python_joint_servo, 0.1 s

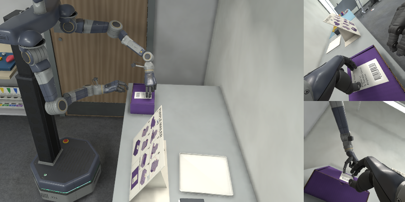R joints 24 23 -105 77 99 58 -56, 473 102 926, 74 38 -55, 59 4 81, 16, tips 16 31 124, 24 62 125, 6 62 125, -10 40 66, -22 39 59. L joints 24 76 -110 42 -45 49 106, 620 128 902, 0 0 -100, -33 94 0, 44, tips 14 -20 124, 24 -78 126, 6 -79 127, -10 -40 66, -22 -39 60. Torso joints 674. Base. Camera 889 -1411 2001, -12 79 -60, 98 18 4
right.servo_j([0.416, 0.406, -1.825, 1.344, 1.725, 1.017, -0.978])
right.gripper.move(0.016)
right.move_thumb(0.016, 0.031, 0.124)
right.move_index(0.024, 0.062, 0.125)
right.move_middle(0.006, 0.062, 0.125)
right.move_ring(-0.010, 0.040, 0.066)
right.move_little(-0.022, 0.039, 0.059)
left.servo_j([0.424, 1.333, -1.913, 0.729, -0.794, 0.856, 1.855])
left.gripper.move(0.044)
left.move_thumb(0.014, -0.020, 0.124)
left.move_index(0.024, -0.078, 0.126)
left.move_middle(0.006, -0.079, 0.127)
left.move_ring(-0.010, -0.040, 0.066)
left.move_little(-0.022, -0.039, 0.060)
torso.move(0.674)
base.move(0.000, 0.000, 0.000)

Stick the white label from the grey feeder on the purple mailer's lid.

right.servo_j([0.449, 0.395, -1.859, 1.372, 1.722, 1.027, -0.999])
right.gripper.move(0.017)
right.move_thumb(0.015, 0.031, 0.124)
right.move_little(-0.021, 0.039, 0.059)
left.servo_j([0.453, 1.358, -1.910, 0.791, -0.798, 0.900, 1.814])
left.gripper.move(0.045)
left.move_thumb(0.015, -0.018, 0.124)
left.move_index(0.024, -0.077, 0.126)
left.move_middle(0.006, -0.079, 0.126)
left.move_little(-0.021, -0.039, 0.060)
